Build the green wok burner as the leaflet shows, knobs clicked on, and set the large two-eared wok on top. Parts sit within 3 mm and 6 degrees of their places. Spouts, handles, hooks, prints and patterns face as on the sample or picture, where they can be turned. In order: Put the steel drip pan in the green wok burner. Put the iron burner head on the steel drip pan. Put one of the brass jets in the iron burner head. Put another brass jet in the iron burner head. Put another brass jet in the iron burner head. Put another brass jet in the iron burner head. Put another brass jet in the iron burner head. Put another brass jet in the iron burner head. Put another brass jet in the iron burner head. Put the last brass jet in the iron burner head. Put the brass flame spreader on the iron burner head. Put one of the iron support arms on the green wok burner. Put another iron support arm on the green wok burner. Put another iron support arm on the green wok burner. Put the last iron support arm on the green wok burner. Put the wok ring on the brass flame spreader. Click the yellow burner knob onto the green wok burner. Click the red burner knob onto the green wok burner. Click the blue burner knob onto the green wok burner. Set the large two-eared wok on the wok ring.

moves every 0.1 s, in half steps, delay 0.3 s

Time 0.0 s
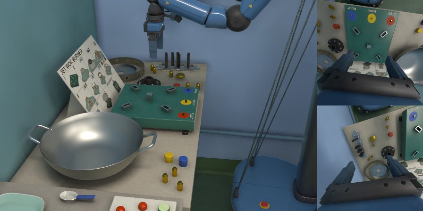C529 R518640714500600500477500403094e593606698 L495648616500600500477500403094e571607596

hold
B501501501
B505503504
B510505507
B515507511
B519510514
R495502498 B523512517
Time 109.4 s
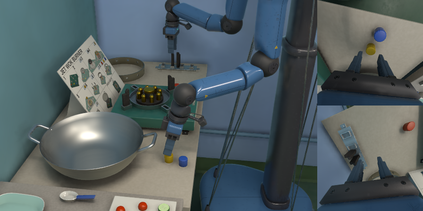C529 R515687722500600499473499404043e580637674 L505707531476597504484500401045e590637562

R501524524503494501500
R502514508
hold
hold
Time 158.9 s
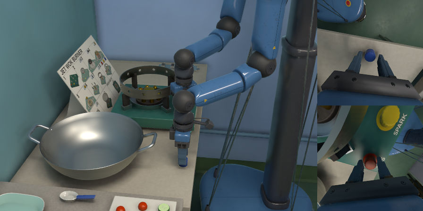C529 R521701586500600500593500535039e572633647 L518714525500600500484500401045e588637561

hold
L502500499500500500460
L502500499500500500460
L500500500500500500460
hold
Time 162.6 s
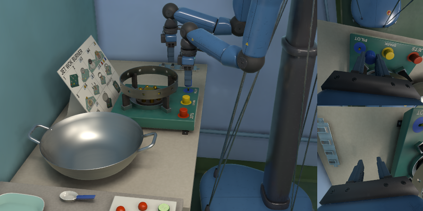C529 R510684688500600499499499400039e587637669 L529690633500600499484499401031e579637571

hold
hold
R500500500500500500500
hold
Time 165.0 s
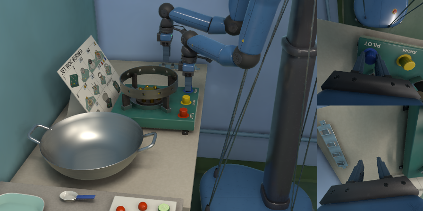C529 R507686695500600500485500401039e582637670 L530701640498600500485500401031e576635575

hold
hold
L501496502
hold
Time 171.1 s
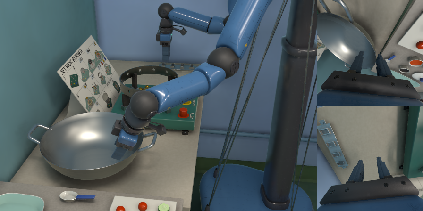C529 R506686696500600500485500401039e582637670 L466677490461586531489529405039e548621525

B509510494
B518519489
B525526486
B529530484
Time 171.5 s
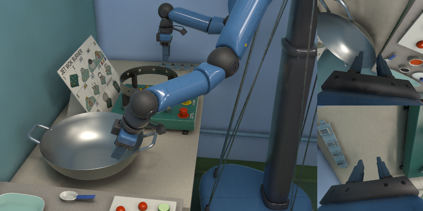C529 R506686696500600500484500401039e581637670 L465677490461586531489529405039e548621525

B528530483
B524527485
B518520489
B510510494
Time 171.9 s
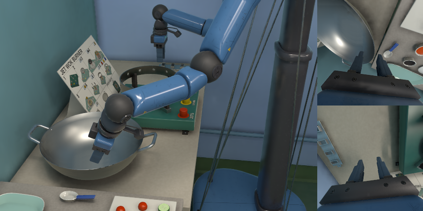C529 R498686688500600500480500402039e574637661 L447678485462587533484529406039e534621517

hold
hold
hold
hold
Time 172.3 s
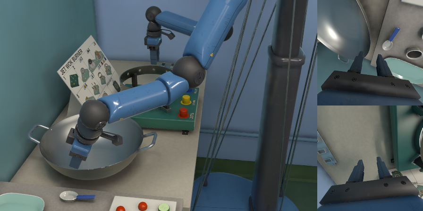C529 R493686683500600501477501403039e566637653 L436678482464587534482530406039e521621511

hold
hold
hold
hold
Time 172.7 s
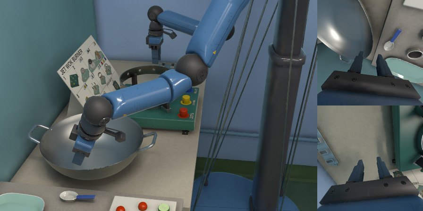C529 R494686685500600500477500403039e567637654 L438677483463587534482529406039e522621511

hold
hold
R499482498500500500489 L495508507500500500489
R495464489 L486520512
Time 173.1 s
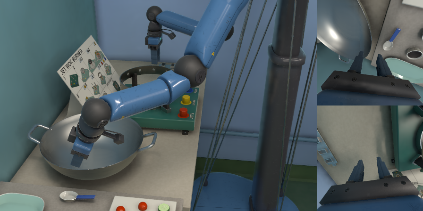C529 R493686684500600500477500403039e567637653 L437678482463587534482529406039e522621511

R484456463498500505500 L481536516
R473454437495500509500 L480546519
R465458417494500510500 L488542512
R459464409495500512500 L496530506
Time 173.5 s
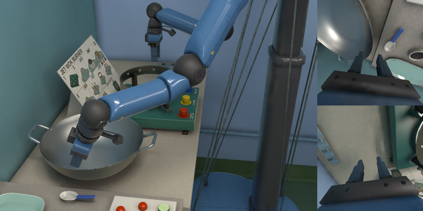C529 R493681682499600500477500403039e566637653 L435681484463587534482529406037e521620511

R458470402493500512500 L499514503
R457474401493500512500
R455480400494500514500
R455486400494500514500
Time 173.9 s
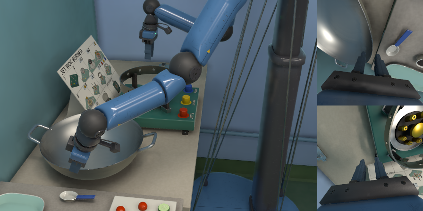C529 R485672664491600497477495403028e566637652 L433689487463587534482529406028e518619511

R457492399493498512500
R456496397491498513500
R456498397492500515500
R454500398494500514500
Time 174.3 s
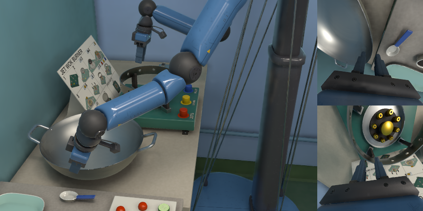C529 R474668638480598492479487403028e561637649 L433689487463587534482529406028e518619511

R454504398493498512500
R455508400494498514500
R457508399494498514500
R457508399494498514500
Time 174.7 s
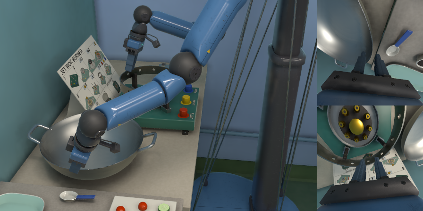C529 R465668618471595487480481404028e557636646 L433689487463587534482529406028e518619511

R456512401494498514500
R457516403493496512500
R464530418495496512500
R471548436496498511500
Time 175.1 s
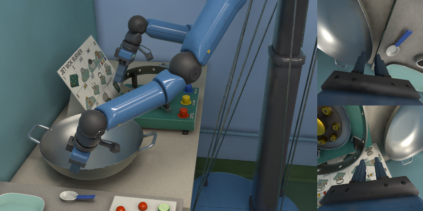C529 R455670595462591483484476404028e549634640 L433689487463587534482529406028e518619511

R481558458
R488560477
R493554490499500503500
R499542498
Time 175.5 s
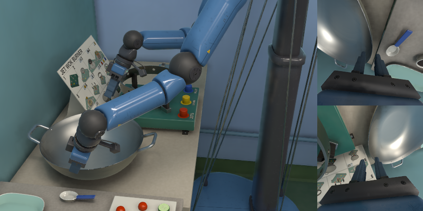C529 R448678579456587480488471405028e543630633 L433689487463587534482529406028e518619511

R500522500
hold
hold
R491508500500496500500 L501510502500498500500
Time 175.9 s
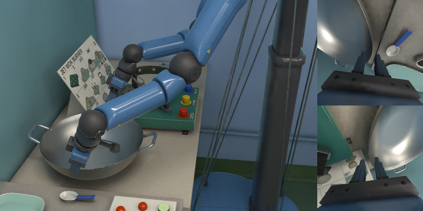C529 R447689576455587479488471405028e541629630 L433689487463587534482529406028e518619511

R480520496500492500500 L502522504499494498500
R479524495 L496528506
R484524495 L491526509
R488520495 L490520507
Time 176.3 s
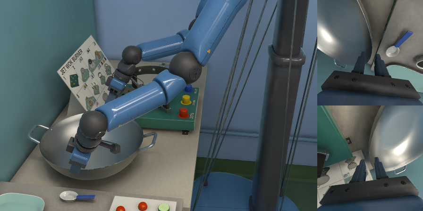C529 R446691576455587478490471405028e540629630 L433690487463587533483529406028e518619511

R492516497 L495516507
R496510497 L496508504
R499504498 L497504504
hold
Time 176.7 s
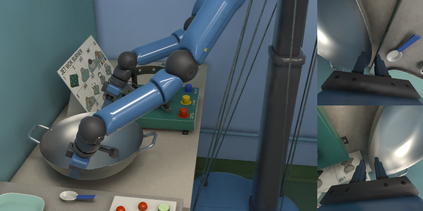C529 R442696575456587478491471405028e535626628 L431696489463587533484529406028e516617511

hold
R500500500500500500472 L502500499500500500472
hold
L500500500
hold
